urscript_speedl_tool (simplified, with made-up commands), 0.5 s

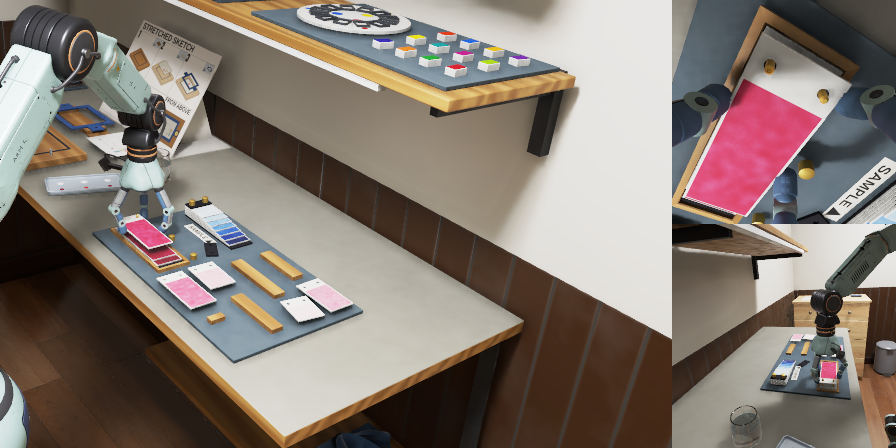R -332 791 1517, 0 100 0, 76 0 65, 72, tips 0 -45 147, 37 22 146, -38 23 147. Base. Camera 833, 5 44 90, 99 -10 0

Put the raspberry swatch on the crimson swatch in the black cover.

speedl(in_tool([0.000, 0.001, 0.014, 0.00, 0.00, 0.00]), a=5)
rq_move(126)
set_thumb([0.000, -0.024, 0.003])
set_index([0.006, 0.014, 0.002])
set_middle([-0.008, 0.015, 0.002])
set_base([0.000, 0.000, 0.000])
